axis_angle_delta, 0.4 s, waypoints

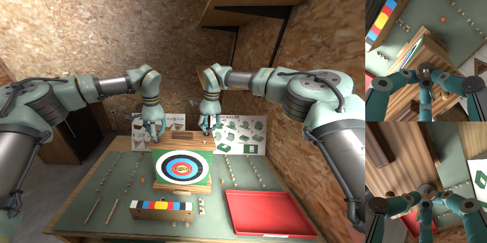R 602 -96 377, -1 0 -100, 60 -80 -1, 16, tips 0 -17 146, 13 8 147, -13 7 146. L 541 140 378, 0 1 -100, 35 94 0, 15, tips 0 16 146, 13 -8 146, -13 -9 146. Base. Camera 119 4 714, 85 3 -53, 4 -100 0

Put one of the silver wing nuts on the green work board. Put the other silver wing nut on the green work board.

right position: 0.3 -3.1 2.0; rotation: -0.06 0.00 -1.00 9.6; gripper: 0.1; thumb: 0.0 0.6 -0.2; index: -0.7 -0.6 -0.4; middle: 0.6 -0.5 -0.3
left position: 1.2 3.0 2.0; rotation: -0.05 0.00 -1.00 5.3; gripper: 0.1; thumb: 0.0 -0.8 -0.3; index: -0.9 0.5 -0.4; middle: 1.1 0.8 -0.6
base: 0.0 0.0 0.0
